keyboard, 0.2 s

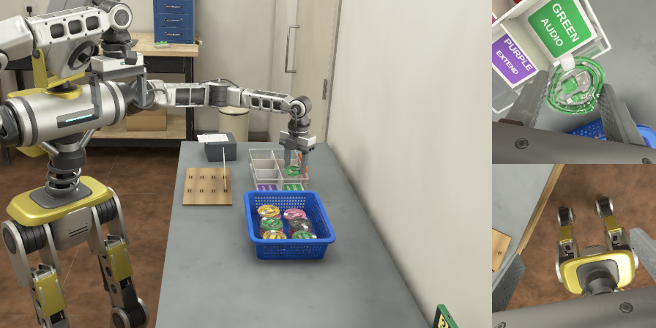R -283 385 1168, 0 100 0, -69 0 -72, 110. L 187 699 1539, 0 100 0, 77 0 -63, 52. Base. Camera 805, 1 41 91, 100 -4 0

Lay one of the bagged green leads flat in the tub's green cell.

L> d2 f6 w32 x1
